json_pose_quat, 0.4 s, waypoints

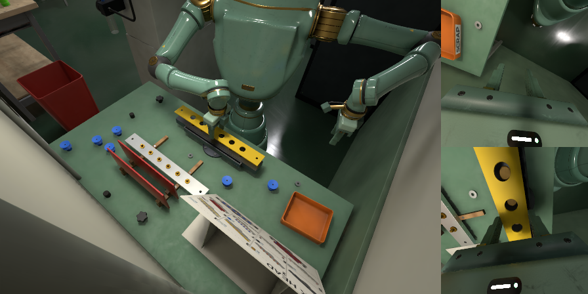R 404 -63 958, 0 -1 -100, -94 34 0, 55. L 342 374 1030, 0 0 -100, -100 8 0, 42. Base. Camera 955 120 1657, -56 -17 -81, -31 95 2
{"right": {"position": [0.404, -0.063, 0.958], "rotation": [0.004, 0.573, -0.820, 0.005], "gripper": 0.055}, "left": {"position": [0.342, 0.374, 1.030], "rotation": [0.000, -0.678, 0.735, -0.002], "gripper": 0.042}, "base": [0.000, 0.000, 0.000]}

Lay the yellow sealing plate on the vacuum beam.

{"right": {"position": [0.404, -0.062, 0.954], "gripper": 0.045}, "left": {"position": [0.341, 0.374, 1.030]}}
